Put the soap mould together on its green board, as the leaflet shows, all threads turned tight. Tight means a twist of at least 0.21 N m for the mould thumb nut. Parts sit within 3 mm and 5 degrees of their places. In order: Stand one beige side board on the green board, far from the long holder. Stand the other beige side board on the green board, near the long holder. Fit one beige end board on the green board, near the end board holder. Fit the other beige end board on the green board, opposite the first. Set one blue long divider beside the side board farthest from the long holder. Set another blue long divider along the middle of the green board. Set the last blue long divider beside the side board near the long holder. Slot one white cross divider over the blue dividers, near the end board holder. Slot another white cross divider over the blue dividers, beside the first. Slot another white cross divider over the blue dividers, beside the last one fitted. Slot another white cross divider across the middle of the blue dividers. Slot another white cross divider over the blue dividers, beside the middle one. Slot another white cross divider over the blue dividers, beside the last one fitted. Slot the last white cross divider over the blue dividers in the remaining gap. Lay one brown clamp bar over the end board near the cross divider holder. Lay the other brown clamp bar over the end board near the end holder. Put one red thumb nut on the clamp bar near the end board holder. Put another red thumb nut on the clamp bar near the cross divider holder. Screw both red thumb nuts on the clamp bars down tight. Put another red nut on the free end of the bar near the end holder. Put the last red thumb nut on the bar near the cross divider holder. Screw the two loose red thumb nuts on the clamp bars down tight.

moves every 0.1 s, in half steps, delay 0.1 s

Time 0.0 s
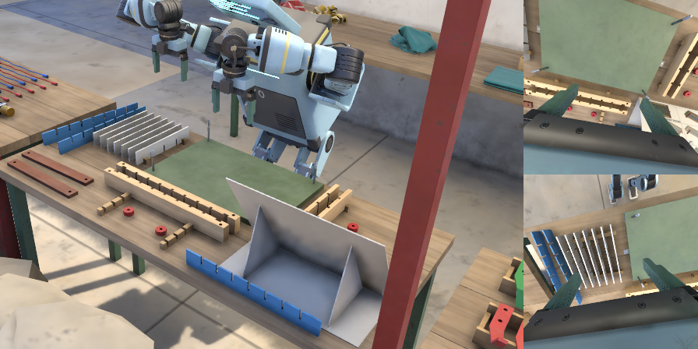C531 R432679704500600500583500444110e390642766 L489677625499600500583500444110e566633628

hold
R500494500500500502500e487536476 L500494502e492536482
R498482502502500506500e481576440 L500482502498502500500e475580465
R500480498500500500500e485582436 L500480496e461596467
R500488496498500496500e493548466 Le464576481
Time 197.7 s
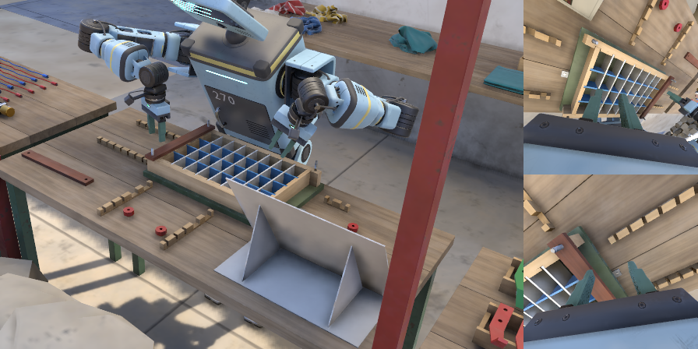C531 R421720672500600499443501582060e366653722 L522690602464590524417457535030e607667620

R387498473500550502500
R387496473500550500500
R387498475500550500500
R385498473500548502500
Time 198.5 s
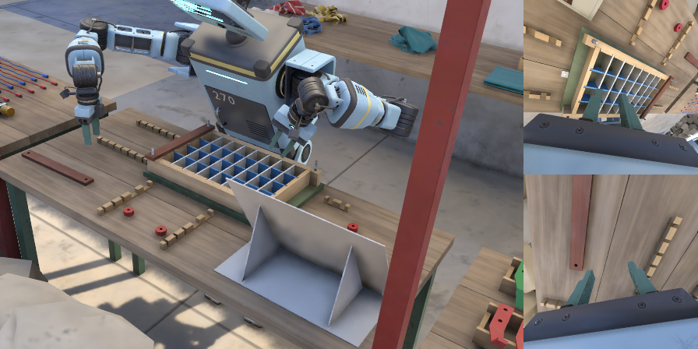C531 R371719661500600500517500599060e362657736 L522690602464590524417457535030e607667620

R401500474500548500500
R415500478500544502500
R438502483500532502500
R458506487500518502500
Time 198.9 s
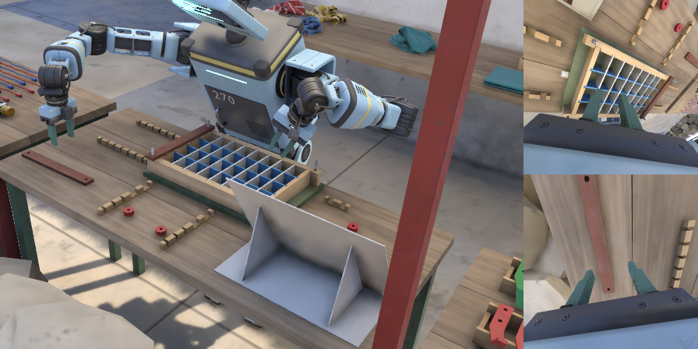C531 R350720656501600501550499587060e362658732 L522691602464590524416457535030e607667620

R472512491500508502500
R480516494
R490510498
hold
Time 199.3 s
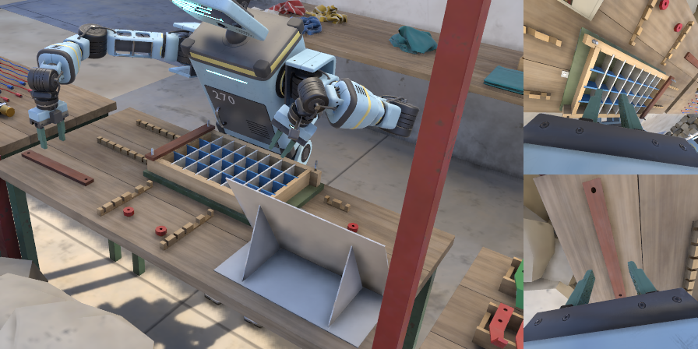C531 R344722654500600501554499584060e363660728 L522691602464590524416457535030e607667620

hold
hold
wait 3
R500518498
R500540498
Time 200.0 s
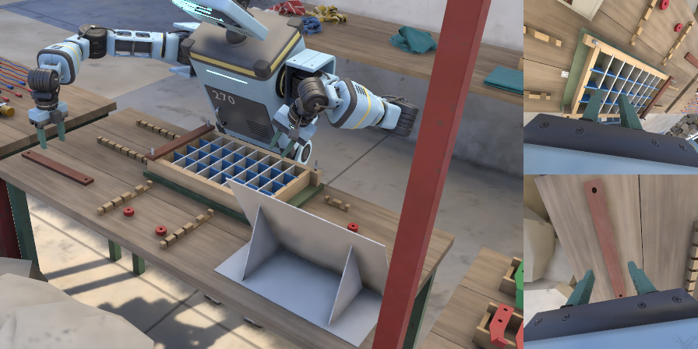C531 R344722654500600501554500584060e363660728 L522691602464590524416457535030e607667620

R500558500
R500564500
R500566500e500524492
R500562500498500500500e500522492
